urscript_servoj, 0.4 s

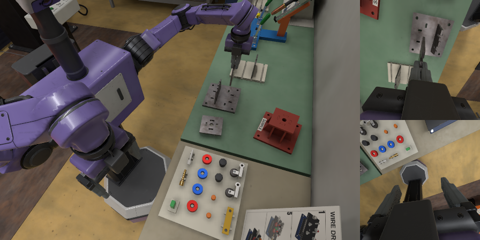R joints 170 33 43 104 6 -113 80, 389 -169 332, 0 0 -100, 0 -100 0, 94. L joints 142 91 60 111 -27 -144 1, 395 455 174, 0 1 -100, -97 -23 0, 6. Torso joints 702. Base. Camera 626 -225 767, -37 45 -81, 83 55 -7
servoj([2.9604, 0.5785, 0.7583, 1.8082, 0.1026, -1.9653, 1.4015]) # right
rq_move(0) # right
servoj([2.4768, 1.5966, 1.0424, 1.9327, -0.4669, -2.5137, 0.0138]) # left
rq_move(239) # left
set_torso([0.702])
set_base([0.000, 0.000, 0.0000])

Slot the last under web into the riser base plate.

servoj([2.9619, 0.5809, 0.7579, 1.8105, 0.1017, -1.9645, 1.4015]) # right
servoj([2.3986, 1.6203, 0.9347, 2.0747, -0.7422, -2.1914, -0.0992]) # left
rq_move(255) # left
